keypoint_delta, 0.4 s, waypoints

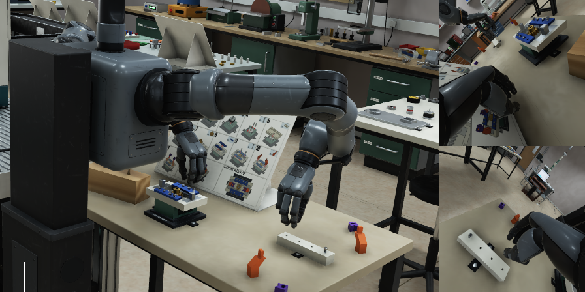R 238 644 1529, -3 100 -3, -53 -4 -85, 19, tips 17 29 123, 25 64 125, 6 64 124, -13 40 67. L -38 692 1905, 1 100 0, -66 0 75, 19, tips 17 -29 123, 25 -64 125, 6 -64 125, -13 -41 67. Base. Camera 734, 2 29 96, 100 -8 0

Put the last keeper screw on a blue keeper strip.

R579519461504498503508501511t500500500i500500500m500501500r500500499 L500500500497500504503500497t500500500i500499500m500500500r500500500 B500500500
